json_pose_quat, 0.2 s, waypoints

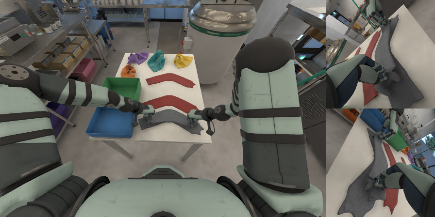R 411 -162 845, 1 1 -100, 57 82 1, 0, tips 13 35 106, 18 45 106, 8 46 106, -11 38 102. L 442 77 843, -1 1 -100, -48 88 1, 0, tips 12 -30 105, 18 -42 106, 5 -42 106, -10 -39 103. Base. Head 0 56. Camera 126 0 1412, 56 0 -83, 0 -100 0
{"right": {"position": [0.411, -0.162, 0.845], "rotation": [0.002, 0.298, 0.954, 0.004], "gripper": 0.000, "thumb": [0.013, 0.035, 0.106], "index": [0.018, 0.045, 0.106], "middle": [0.008, 0.046, 0.106], "ring": [-0.011, 0.038, 0.102]}, "left": {"position": [0.442, 0.077, 0.843], "rotation": [0.002, 0.245, -0.969, -0.006], "gripper": 0.000, "thumb": [0.012, -0.030, 0.105], "index": [0.018, -0.042, 0.106], "middle": [0.005, -0.042, 0.106], "ring": [-0.010, -0.039, 0.103]}, "base": [0.000, 0.000, 0.000], "head": [0.000, 0.978]}

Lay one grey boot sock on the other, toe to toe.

{"right": {"position": [0.406, -0.162, 0.830], "rotation": [0.002, 0.297, 0.955, 0.002], "thumb": [0.019, 0.076, 0.081], "index": [0.015, 0.020, 0.093], "middle": [0.004, 0.033, 0.099], "ring": [-0.010, 0.039, 0.102]}, "left": {"position": [0.437, 0.078, 0.829], "rotation": [0.002, 0.249, -0.969, -0.006], "thumb": [0.018, -0.070, 0.082], "index": [0.014, -0.018, 0.092], "middle": [0.004, -0.029, 0.098], "ring": [-0.010, -0.039, 0.102]}}
